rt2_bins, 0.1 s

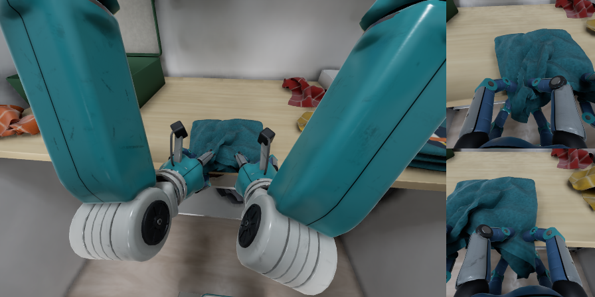R 406 -40 815, 87 2 -50, -34 -71 -61, 21, tips 0 -22 119, 14 0 116, 0 13 116, -14 0 116. L 407 88 820, 86 -12 -49, 25 -75 61, 27, tips 0 23 120, 16 0 117, 0 -17 117, -17 0 117. Base. Head 5 42. Camera 160 7 1093, 74 7 -67, 9 -100 0

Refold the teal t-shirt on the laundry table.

0 128 128 128 128 128 128 204 128 128 128 129 128 129 128 130 129 127 128 129 128 128 128 128 128 128 201 128 129 130 129 128 129 128 127 129 127 128 130 128 128 128 128 128
